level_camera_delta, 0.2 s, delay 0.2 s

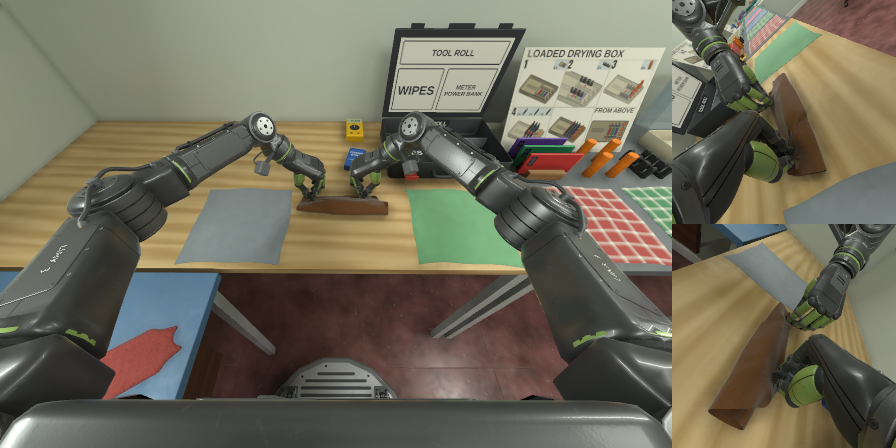R 74 485 487, -2 100 0, -100 -2 8, 0, tips 16 36 123, 21 47 125, 4 43 123, -13 47 122, -28 49 109. L -66 483 477, 2 100 0, -100 2 -3, 0, tips 15 -36 123, 21 -47 125, 5 -44 124, -13 -47 122, -27 -49 110. Base. Head 0 52. Camera 504, 0 79 61, 100 0 0

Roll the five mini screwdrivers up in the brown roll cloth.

R506501500505501499516t499491502i500520501m500525503r500517500l500520500 L494502499505500500516t500509501i500480501m499476502r500483500l499479500 B500500500
